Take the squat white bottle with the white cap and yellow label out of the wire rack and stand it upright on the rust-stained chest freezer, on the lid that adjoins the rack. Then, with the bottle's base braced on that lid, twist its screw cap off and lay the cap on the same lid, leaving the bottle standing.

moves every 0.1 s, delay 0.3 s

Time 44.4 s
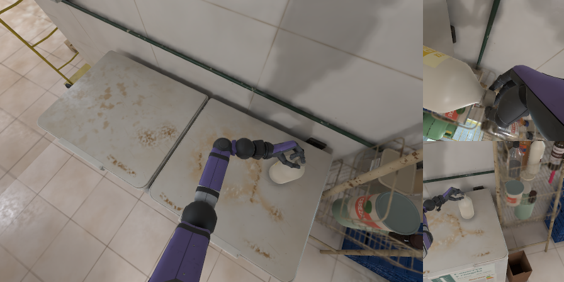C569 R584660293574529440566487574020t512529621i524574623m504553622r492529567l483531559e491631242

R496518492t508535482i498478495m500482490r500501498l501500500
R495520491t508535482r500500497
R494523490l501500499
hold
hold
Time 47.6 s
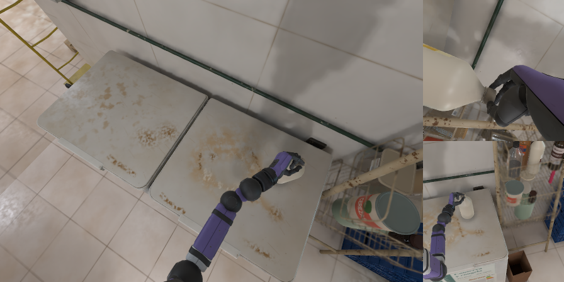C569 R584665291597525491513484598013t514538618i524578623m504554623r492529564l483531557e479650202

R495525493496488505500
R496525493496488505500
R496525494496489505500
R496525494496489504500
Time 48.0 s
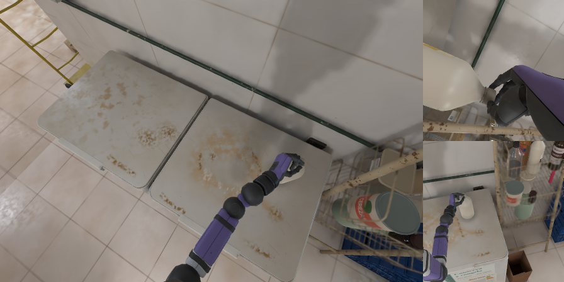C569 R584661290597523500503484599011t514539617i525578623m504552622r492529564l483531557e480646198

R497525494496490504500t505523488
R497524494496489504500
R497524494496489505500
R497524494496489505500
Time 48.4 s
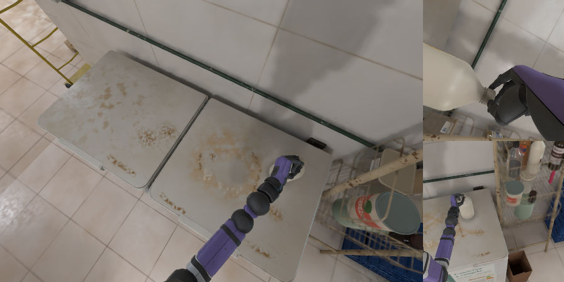C569 R585661290596521516487485598009t514541617i525578623m504552622r492529564l483531557e479646195

R497525495496490504500t504519490i497475495m500486491
R497524495496491504500t504514493i497479496m500489493
R497524496496493504500t503509496i498483497m501491495r499501499l501500502
Rt501504499i498486498m500494497r499501501l501500503
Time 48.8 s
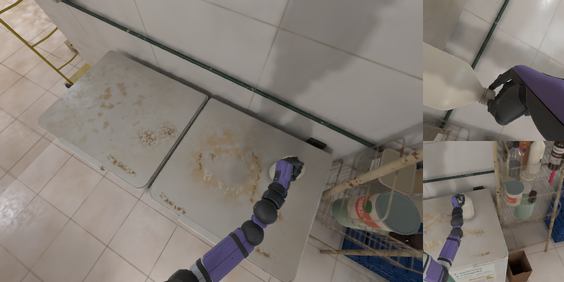C569 R585661289594520528475485596007t514542617i525577623m505551621r492529564l483531557e480646196

Rt499499502i498490499m499498499r499501503l501500505
Rt499495503i498493499m500500501r500501504l500500505
Rr500501504l500501506
R497522497r500500503
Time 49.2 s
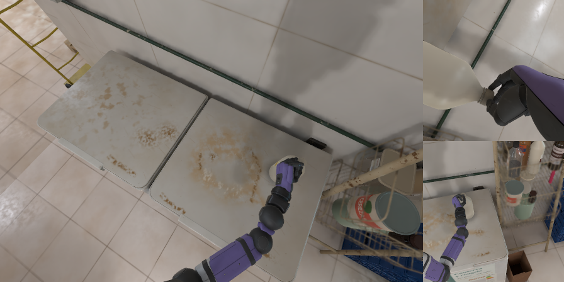C569 R585660289591518536466486593008t516540617i525576623m506550621r492529566l483531558e482646196

R498517497
R499514497
Rr500500498l501500500
R499515497497500504500r500500497l501500499
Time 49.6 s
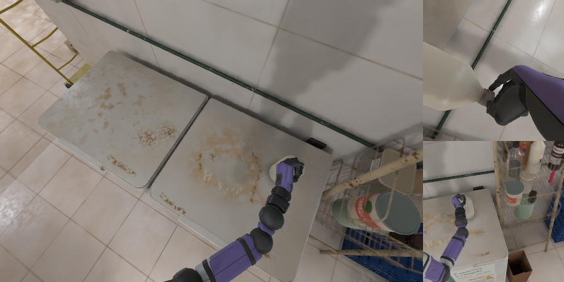C569 R585661289591519536466486593009t515539618i524575623m505549621r492530571l482531564e482646196

Rt500499501i499492499l501500498
Rt500499501r500499496l501500498
R499514497t500498502i499493500l501500498
R500508498t500497502i499494500m501502501l501500499
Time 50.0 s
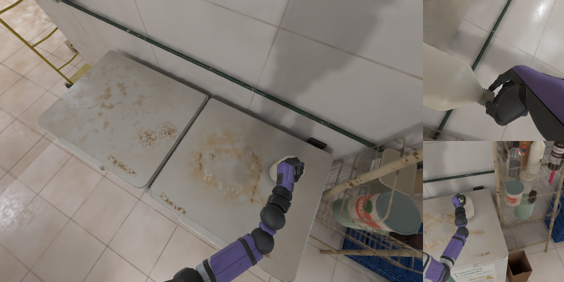C569 R585660289591521536466487593010t516537619i524575623m505549621r492530571l483531564e483646196

R501503499l501500501
R501502500t499497501r499501500
Ri499494499m500503501l500500502
Rt500499500r499501501l500500502
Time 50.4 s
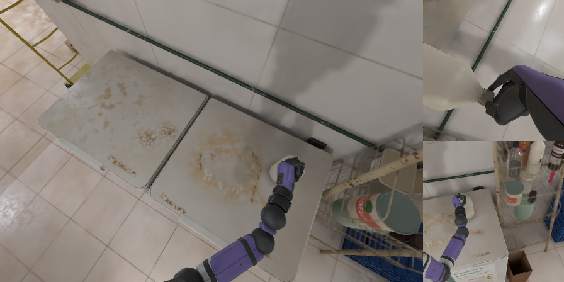C569 R585660289591522536466488593010t516537620i524575623m506549621r492529568l483531561e483646197

Ri499495500
R501502499i500497500m500503502
R501499499i500499500m500501501r500500499l501500500
R501495500t500499500i500501500m500501500l500500499
R501490500t500498500i500502500m500502500
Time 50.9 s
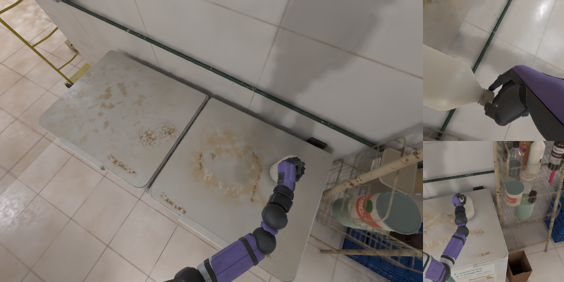C569 R586660289590524536466488593014t516534621i524575623m505549621r492530570l482531563e484646197

R501487501500501500500t500496500i500503500m500503500
R501490501500504499500t500495500i499504499m500506500r500500501l501500501
R500496502499507499500t500487501i499511499m500520501r500501503l500501502
R498501503499512498500t500479501i499517498m501530502
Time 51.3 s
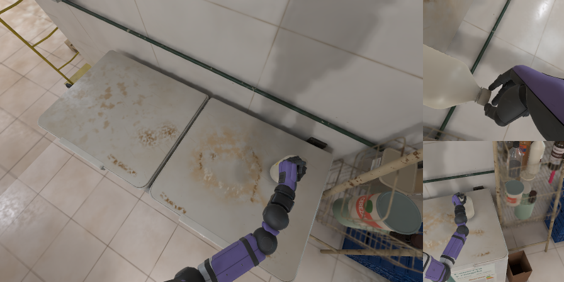C569 R586657289590524536466488593017t515532621i525577623m505551621r492530570l482531562e484646197

R498503504499516498500t500481501i500511499r500501503l500501502
R497504504499518498500i500504500m501517500r500500505l500501507
R499503504498518498500i500498501r500500505
R499505504498518497500i500495501m500504500
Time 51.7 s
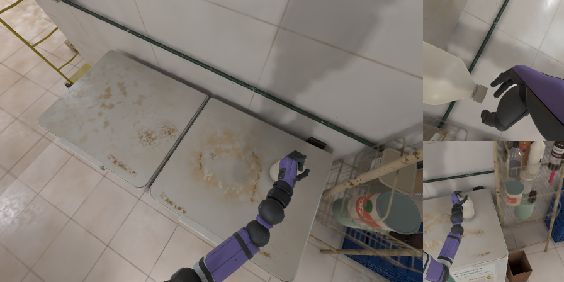C569 R586656290594523524478489597053t516516622i524591622m506575623r492531572l482532563e482646197

R500505504498518497500i500495501
R500505504499518498500
R500505505499519498500
R500507505498519498500
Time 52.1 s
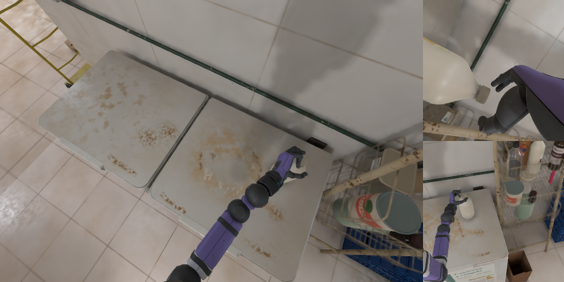C569 R585657291598520496505492600065t515508622i524589623m507587623r492531578l482532570e481646200

R501508505498518498500t500501500i500498500m500499500l500500501
R502509504498518498500t500504500i500501500m500498500r500500499l501500500
R502510504499519498500m500497500r500499497l501500498
R502511504499519498500t500501500i500501500m500499500r499500500l500500501
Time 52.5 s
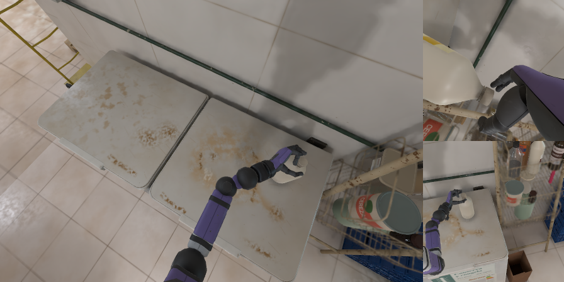C569 R584659292595518474527493596064t515508622i524587623m506587623r492531578l482532570e484644210

R502511504498517498500t500502500i500498500m500499500r500500498l501500500
R502508503499514499500t499500500i500498500r500501501l500500502
R501505502499510499500i500497500
Rt500503500i500501500m500498500r500500499l501500500
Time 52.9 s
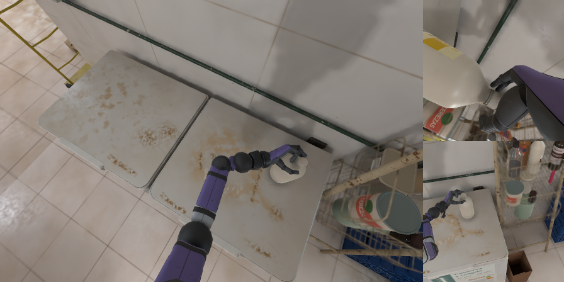C569 R585663292586514451550493586061t515511622i524588623m506585623r491531577l482532569e488638228

Ri500501500r500499497l501500498
Rt500501500i500499500r500499500l500501500
Rt500498500m500501500r500500501l500501502
R500500500t500498500i500497500m500501500
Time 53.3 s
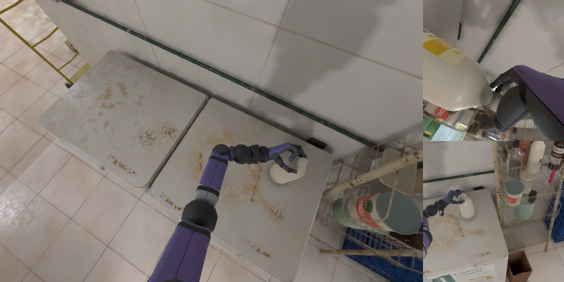C569 R585665293580512441560493580057t515513622i524586623m506583623r492531577l482532570e491630243

R501496500501500499500t500503500i500501500m500498500r500500499l501500500
R502492501502501498500i500501500m500496500r500499497l501499498
R502489501502501498500t500502500i500497500m500497500r499500500l500500501
R502488502502500497500t500502500i500497500m500497500r500500501
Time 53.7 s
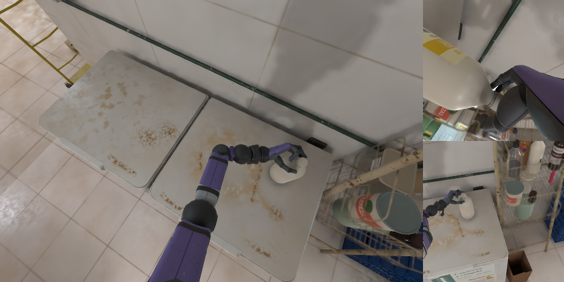C569 R585664293580512441560493580056t515513622i524584623m506583623r492531578l482532570e491630243

R502491501t500502500i500497500l500501502
R502493501501500498500i500497500
hold
Rt500497500i500498500
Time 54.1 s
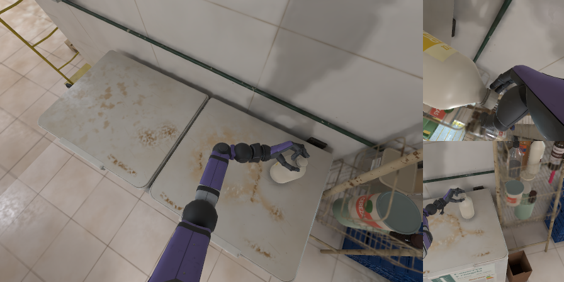C569 R585660293580511441560489579050t515515622i524582623m506579623r491531578l481532570e491630243

Rt500497500i500502500
Rt500502500i500501500m500498500r500500498l501500499
Rt500505500i500497500m500494500r500500499l501500500
Rt500512500i500491500m500487500
R501500499i500491500m500487500
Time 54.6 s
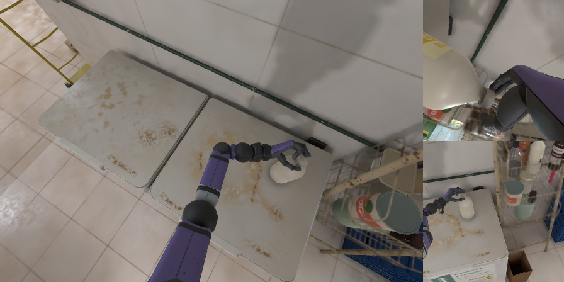C569 R586659293580510441560488579050t515515622i524581623m506578623r492531578l482532570e491630243

Rt500509500i500489500m500494500
Rt500503500m500495500
Rt500501499i500496499m500498499
Rt500502498r500500497l501500498
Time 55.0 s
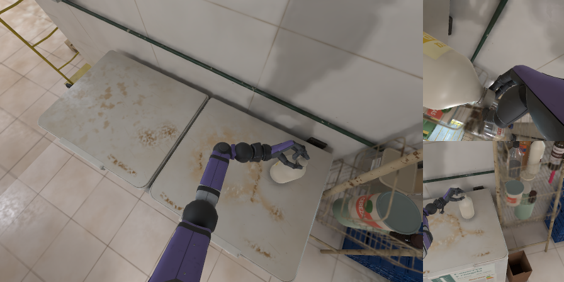C569 R586659293580510441560488579029t515525623i524572623m506565623r492531578l482532570e491630243

Rt500503498r500499496l501499497
Rl501499497
Rr500499497
hold
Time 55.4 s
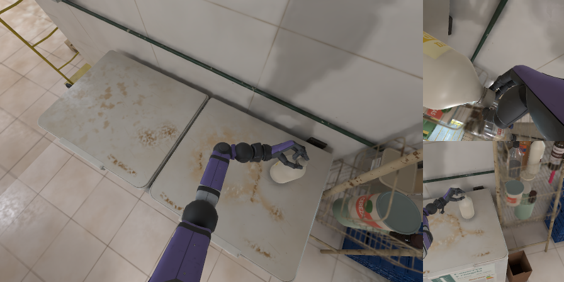C569 R586659293580510441560488579028t515525622i524571623m506563622r492531577l482532569e491630243

hold
Rt500502500i499498500l500500499
Rt500501500i500499500r500500499l501500500
Rt500499500i500501500m500501500r500500501l500500501
Rt500498500i500502500m500503500r500500501l500500501
Rt500496500i500503500m500504500
Rt500496500i500504500m500504500
Rt500498500i500501500m500509500r500501501l500501502
Rt500499500r499501502
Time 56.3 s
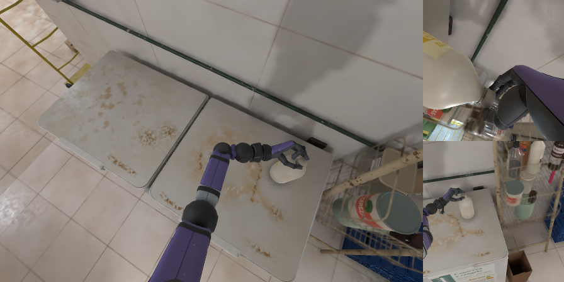C569 R586659293580510441560488579032t515523622i524574623m506565622r492530575l482531567e491630243

Rr499501502l500501502
Rr499501502l500501502
R499500501m500501501
R498500502r500500501
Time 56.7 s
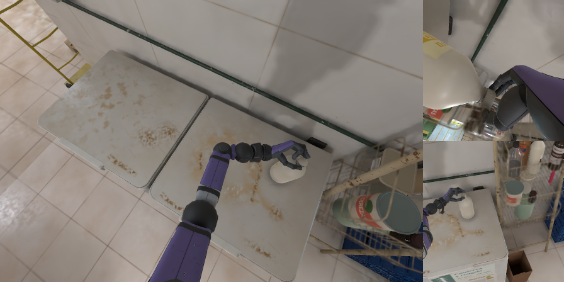C569 R586659293580510441560488579039t515521622i524575623m506573622r492531576l482532568e491630243

R497500503l501500501
hold
hold
Ri500498500m500498500
Rt500509501i500490500m500490500
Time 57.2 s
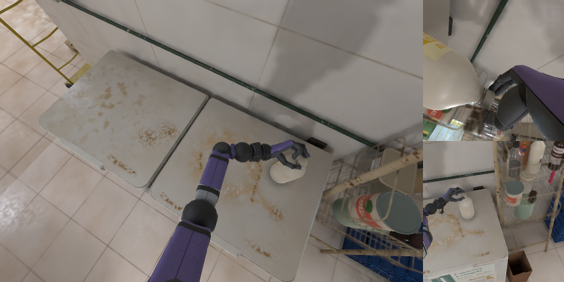C569 R585659294580510441560488579040t515520622i524575623m506575623r491531578l482532570e491629244

Rt500511501i500488500m500488500
Rt500511500i500497500m500494500
Rt500502499i499494499m500499499
Rt501504498i499493499m500500499r500499497l501500499
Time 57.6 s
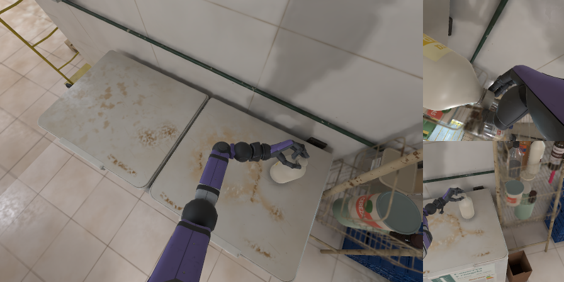C569 R585659294580510441560488579029t515525623i525570624m506567623r491531578l482532570e491629244

Rr500499496l501500497
Rr500499496
Rr500499496l501500498
hold
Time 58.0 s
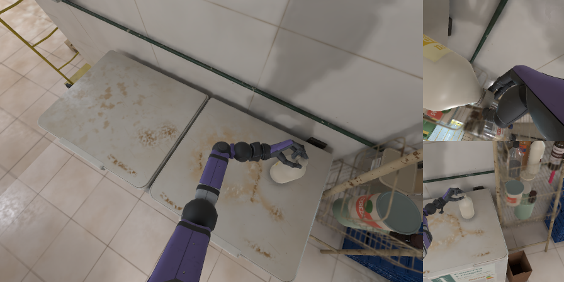C569 R585659294580510441560488579028t515525622i525570624m506565622r491531577l482532569e491629244

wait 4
R499501499
R499502499
R499503499
R500504499
R500504499
R499505499
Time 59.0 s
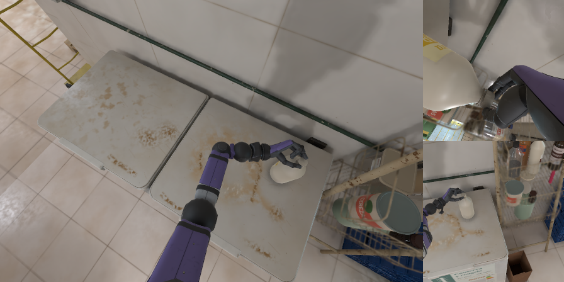C569 R585659294580510441560488579028t515525622i524570624m506565622r491530574l482532566e491629244

hold
hold
hold
R499506498
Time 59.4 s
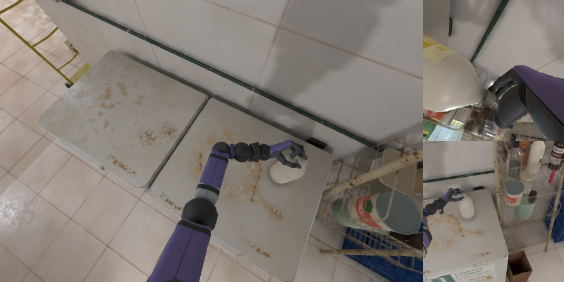C569 R585660294580510441560487579028t514525622i524570624m506565622r491530574l482532566e491629244

R499508497
R499508497
hold
hold
R498511496
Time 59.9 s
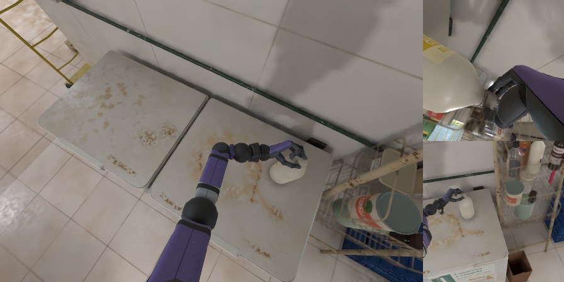C569 R585661294580510441560487579027t513525622i524570624m506565622r491530574l482532566e491629245

R497515495
hold
hold
hold
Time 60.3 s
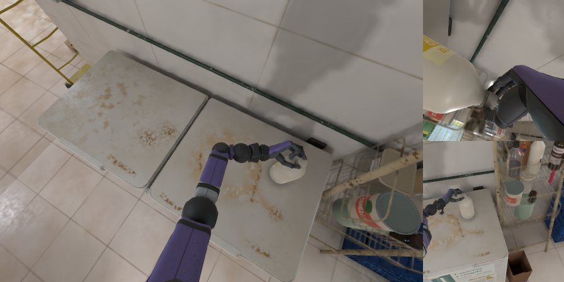C569 R585661294580509441560486579028t513525622i524570624m505565622r491530574l482532566e491628245

R497517495t502507498i499490498m502496499r500500497l501500499
R496520494t502510497i499489498m502495498r500499496l501499496
R496520493498500504500i499488498r500499496
Rr500499496l501500496
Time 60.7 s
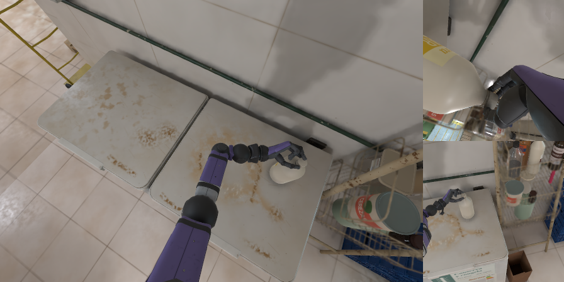C569 R585661294580509441559485579028t514526622i524571624m504566623r491530574l482532566e491628246

Rt504509498r500499496l501500496
Rr500499496l501500496
Rt504512497i498485498m504491498r500500496
R497518494t505523491i498479495m504485495l501500500
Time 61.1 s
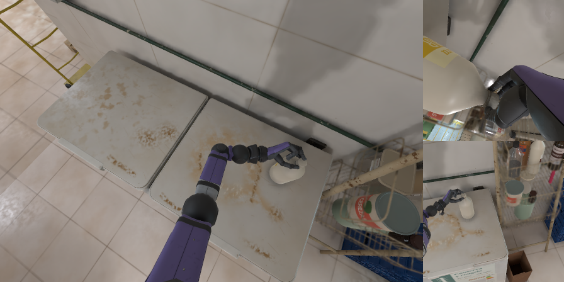C569 R584662293580509441559483579026t512528621i524572624m501568623r492529569l483531561e491627247

R496519494t507533484i497473493m504479492
R496519493t507533483m504479491r500501498l501500500
Rt508534484i496472493m504478491r500500497
R496520493t508533483l500500499
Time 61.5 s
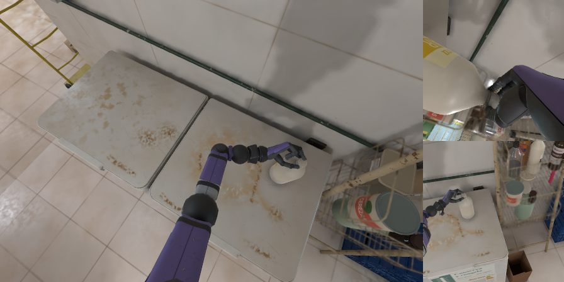C569 R584662294580508441559483579025t512530621i524571624m501568623r492529566l483531558e491627247

hold
hold
hold
R496519492497498506500
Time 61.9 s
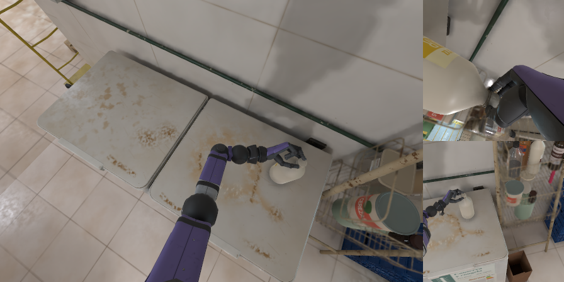C569 R584662293580508441559483579024t512531621i523572624m501568624r492528565l483531557e491627247

R495518492498495506500
R495519491498493505500
R495519491498492505500
R494519491498491505500
R494519491498490504500
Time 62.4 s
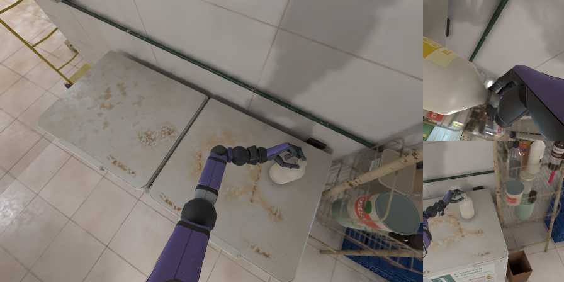C569 R584662293583509445556482581024t512532620i523572624m501569624r492528564l483531557e489632239

R494519492498490504500
R494520492498488504500
R494520493498487505500
R494520492498486505500
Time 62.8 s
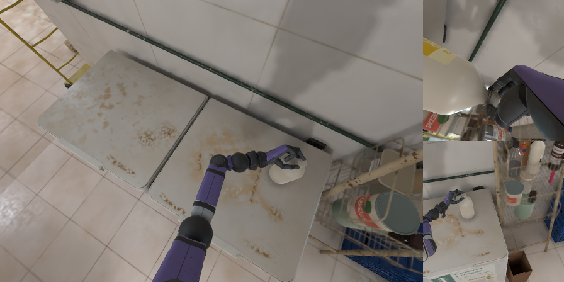C569 R583666293587510452549480585023t511533619i524573624m501570624r492528564l483531557e486641231

R495520493498486505500t508529486m504475489
R495521493497486504500
R494522494497486504500
R494522494497486505500
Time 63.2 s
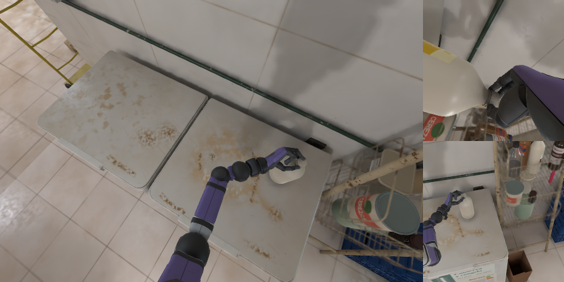C569 R583667292593511466536478591023t511534619i524574624m501570625r492528564l483531557e484646220

R494522494497488505500
R494523494497490505500
hold
hold
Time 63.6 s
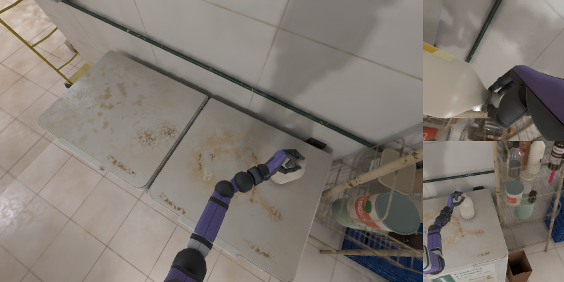C569 R584667292598510482520475595023t510533619i524573624m502570624r492528564l483531557e482649209

hold
hold
R494522495495497505500
R493522494495494505500
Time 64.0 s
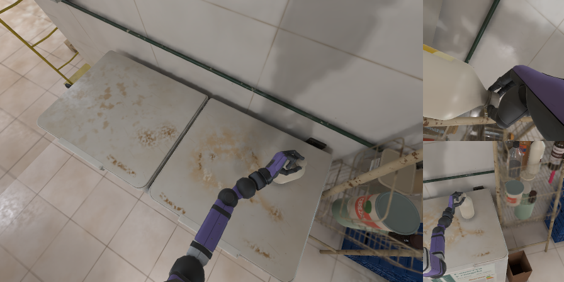C569 R584667292599510490513474596023t509533620i524572624m502570624r492528564l483531557e481649205

R493522494496491504500
R493521493496488504500
R493521493496487505500
R493522492497486505500
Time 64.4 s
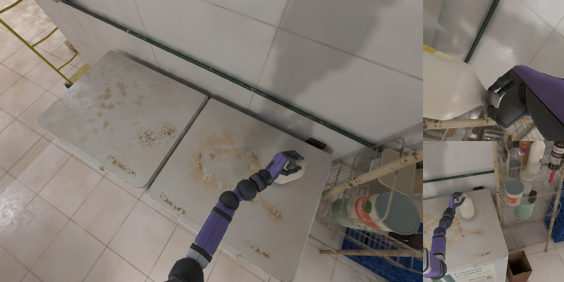C569 R584667292599510496507473596023t510533620i524572624m502570624r492528564l483531557e480650203

R493522493497485504500
R493523493497485504500
R493523493497485504500
R494523493497485505500
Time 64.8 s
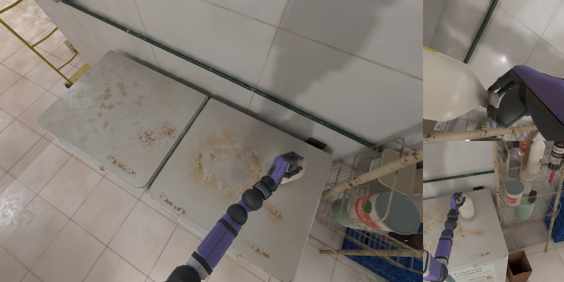C569 R585663291599510512491472595023t509533620i524572624m502570624r492528564l483531557e480646198

R494523493496485505500
R493522494496486505500
R493523494497486505500
R493523494497485505500
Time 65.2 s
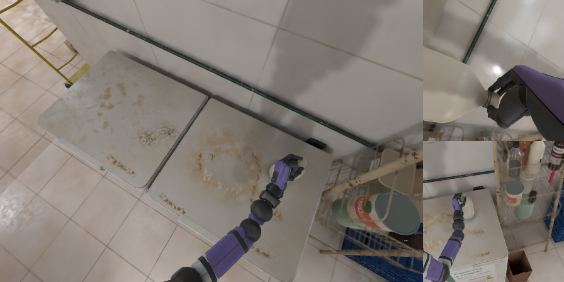C569 R586663291595509531473470591023t509533620i524571624m502570624r492528564l483531557e482646197

R494522494497485504500
R494522495497485504500
R494522495497486504500
R494521495496486504500
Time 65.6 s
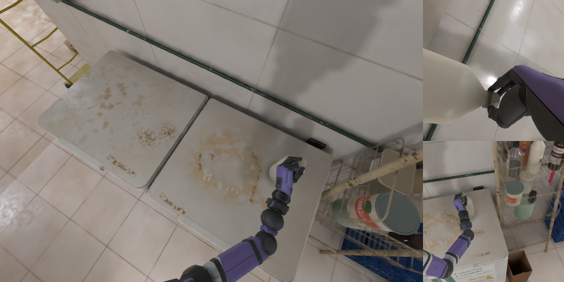C569 R586663290587509549456468584023t508533620i524571624m502570624r492528564l483531557e489645198

R494520496496487504500
R494520496497488504500
R493519496497490504500
R493518497497492504500
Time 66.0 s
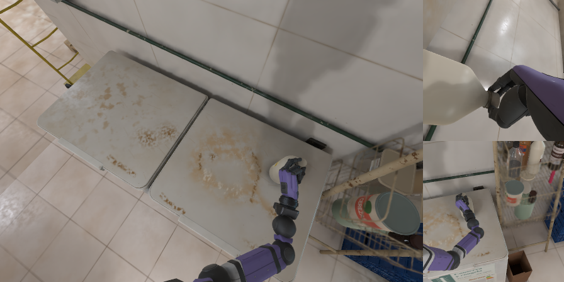C569 R587664290575508566440466573023t507533619i524571624m502571624r492528564l483531557e505641200

R493518497496495503500
hold
hold
R492516498t512527487i497474493m503476490
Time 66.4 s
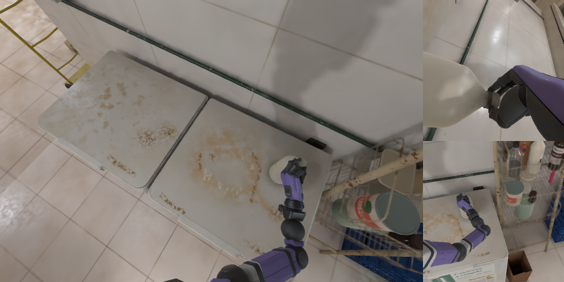C569 R587664290568508573434464565023t506533619i524571624m503571625r492528564l483531557e515637201

R493514499t511520492i498479495m503480492l501500500
R494512499t510513496i498482496m503484494
R495510499t509509498i497485497m503486495
R495510499t509506499i497487498m503488496
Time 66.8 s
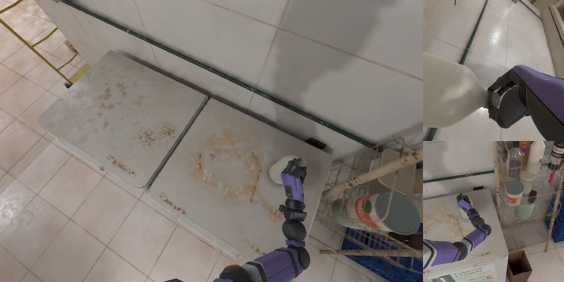C569 R587664290567509573433464565023t507533619i525571624m503571624r492528564l483531557e515637201

R495510499497499501500t508505499i498488498m503490497
Rt508504500i498489499m503491498l501500501
Rt507503500i498490499r499501500l501500502
Rt507502500m503492498r499501501l501500504
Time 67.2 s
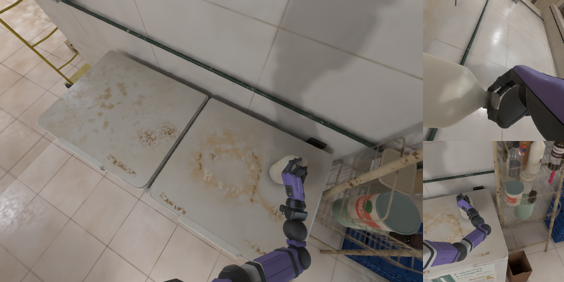C569 R587663290567510573434465566025t508531620i525571624m503570624r492528564l483531556e515637201

R498506499i499491499r499501502l500500505
R499502499t506502500m503493498r500501503l500500505
R499502499r500500502
Ri498492499r500500502l501501503
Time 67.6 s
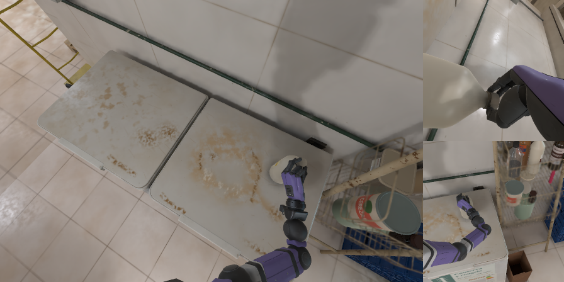C569 R587663290567510574433465565027t509529621i525570624m503570624r492529566l483531558e515637201

Rt504503500m502495499l501501503
Rr500500501
R499504499t503502500i498495499m501496499
R500501499t501501500i499498500m500499500l500500499
R501497499t500499500i500501500m500501500r500500499
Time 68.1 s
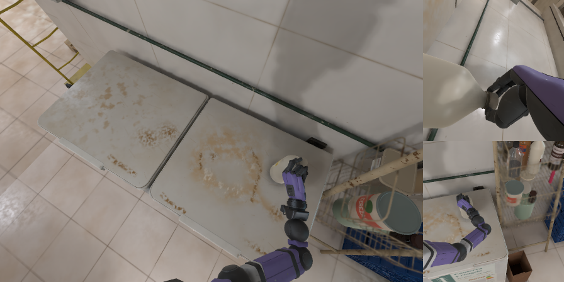C569 R587662291567511574433465566027t511527622i526569624m505569624r492530571l483531563e514637201

R501494500t500498500i500502500m500502500
R501490500t500496500i500503500m500504500
R500488500t500495500i500504500m500505500
R500489500t502489500i499511499m500511499r500501503l500500502
R502492501500501503500t503481500i498518498m501517499r499500504
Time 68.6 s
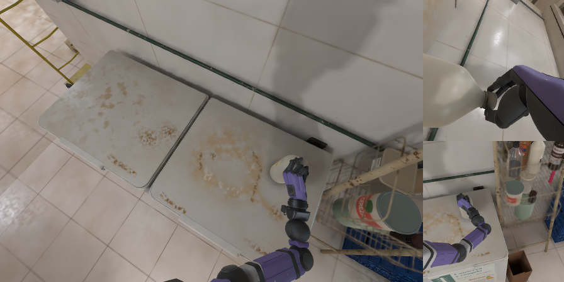C569 R588661291567512574433465566031t511526622i526572624m504570624r492530570l482531562e513638200

R504495502501503507500t503484500m501515499r499500505l500500502
R506498503501505512500i499508499m501509499r499501504l500501506
R508500504502506516500t501497500i500501500m501503500r500501503l500501506
R511500504503508519500r500501502l500501505
